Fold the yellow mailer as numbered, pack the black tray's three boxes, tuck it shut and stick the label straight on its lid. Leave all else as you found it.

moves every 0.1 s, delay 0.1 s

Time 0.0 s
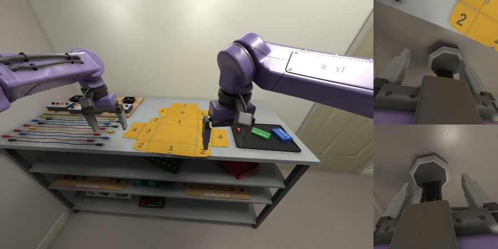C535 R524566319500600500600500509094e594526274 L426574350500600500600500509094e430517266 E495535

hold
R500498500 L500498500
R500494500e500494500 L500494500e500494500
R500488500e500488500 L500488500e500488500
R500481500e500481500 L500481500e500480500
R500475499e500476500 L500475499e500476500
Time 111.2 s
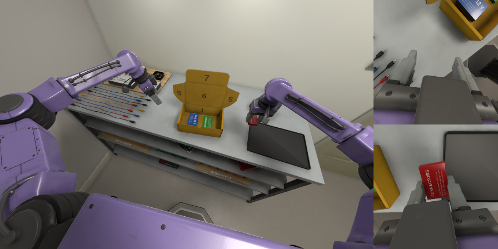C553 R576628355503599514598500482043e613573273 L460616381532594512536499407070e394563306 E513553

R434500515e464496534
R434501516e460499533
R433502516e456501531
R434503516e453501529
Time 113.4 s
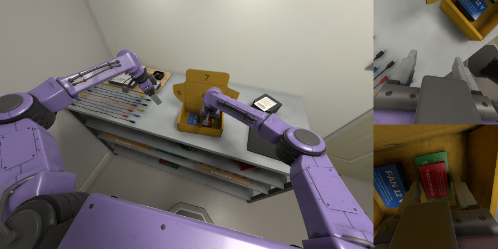C553 R529647367503599514598500481062e578580293 L460616381532594512536499407070e394563306 E513553

R514446489501494501508e527477493
R524456490502488501500e534485488
R533467490503483501500e540490484
R541476491504479501500e544496479
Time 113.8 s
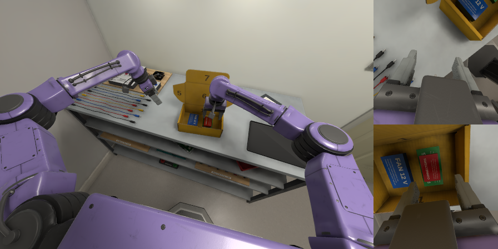C553 R534630364501599516599501490070e589574290 L460616381532594512536499407070e394563306 E513553

R544480491504478502500e544500476 Le500501500
R545482491504477502500e541503474
R544483492504477502500e536504475
R541486494505476501500e531505474 Le500496499
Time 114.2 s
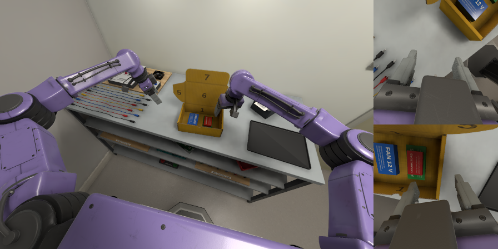C553 R550622361493598521598503519070e603574282 L460615381532594512536499407070e393563306 E513553

R537488496505476501500e527506476
R534491497505476501500e522507479
R533492497504477501500e519508480
R533493498504477502500
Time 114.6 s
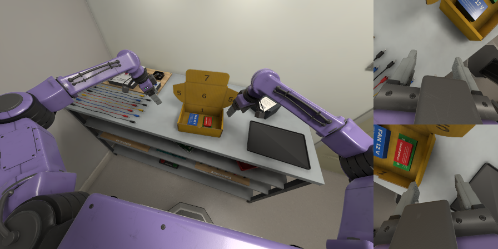C553 R561619359486596523590502543070e611577274 L460616381532594512536499407070e394562306 E513553

R532493499505477502500
R532493499505476502500
R530493498505477501500
R522495498503484501500
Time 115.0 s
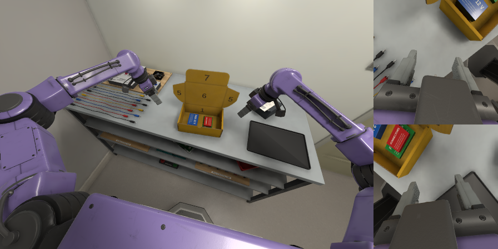C553 R573616359477594524573501568070e616578269 L460616381532594512536499407070e394562306 E513553

hold
hold
hold
hold
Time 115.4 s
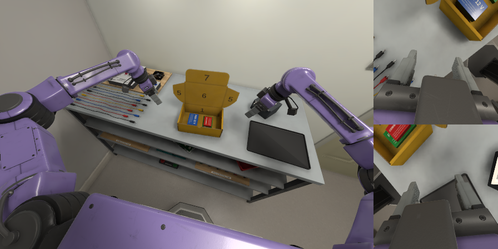C553 R576616359474594523568501573070e617578268 L460616381532594512536499407070e394562306 E513553

hold
R504498522 L505498521
R506496543e470498534 L510496541
R501496556e458495542 L519496551500501500500
